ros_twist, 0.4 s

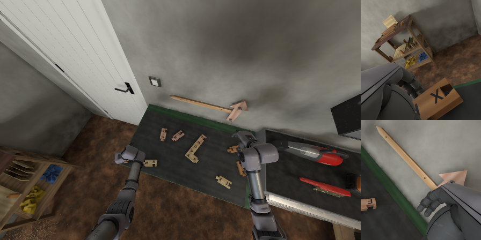R 430 -330 1151, 0 0 -100, 100 0 0, 65, tips 15 6 124, 24 87 126, 5 87 125, -11 40 66, -27 37 60. L 387 412 912, 0 0 -100, 7 -100 0, 40, tips 15 -20 124, 23 -75 126, 5 -74 125, -11 -40 59, -27 -38 54. Base. Head 0 63. Camera 223 0 1846, 45 0 -89, 0 -100 0

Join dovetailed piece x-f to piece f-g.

right_twist: {linear: {x: 0.000, y: 0.000, z: 0.000}, angular: {x: 0.00, y: 0.00, z: 0.00}}
right_gripper: {position: 0.065}
right_thumb: {thumb_x: 0.000, thumb_y: 0.000, thumb_z: 0.000}
right_index: {index_x: 0.000, index_y: 0.000, index_z: 0.000}
right_middle: {middle_x: 0.000, middle_y: 0.000, middle_z: 0.000}
right_ring: {ring_x: 0.000, ring_y: 0.000, ring_z: 0.000}
right_little: {little_x: 0.000, little_y: 0.000, little_z: 0.000}
left_twist: {linear: {x: 0.000, y: 0.000, z: 0.039}, angular: {x: 0.00, y: 0.00, z: 0.00}}
left_gripper: {position: 0.025}
left_thumb: {thumb_x: 0.000, thumb_y: 0.000, thumb_z: 0.000}
left_index: {index_x: 0.000, index_y: 0.000, index_z: 0.000}
left_middle: {middle_x: 0.000, middle_y: 0.000, middle_z: 0.000}
left_ring: {ring_x: 0.000, ring_y: -0.003, ring_z: -0.006}
left_little: {little_x: 0.000, little_y: -0.002, little_z: -0.004}
cmd_vel: {linear: {x: 0.000, y: 0.000}, angular: {z: 0.000}}
head: {pan: 0.00, tilt: 0.00}
